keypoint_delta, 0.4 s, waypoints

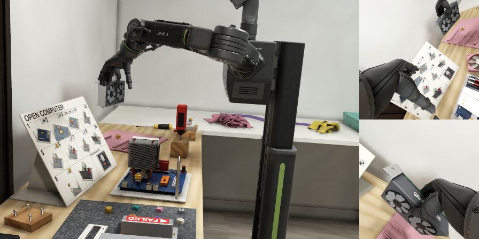R -276 220 1696, 0 100 0, -97 0 23, 29, tips 15 20 104, 15 62 105, 2 61 105, -11 60 102, -23 72 93. L -190 163 1304, 0 100 0, 84 0 -54, 81, tips 13 10 103, 18 -89 104, 3 -90 105, -11 -90 102, -24 -88 86. Base. Camera 513, 1 20 98, 100 -6 0

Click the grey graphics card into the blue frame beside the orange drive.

R498500502486500503514500497t504546472i501470488m501484494r500494498l500500500 L501500504498500500498500500 B484516500
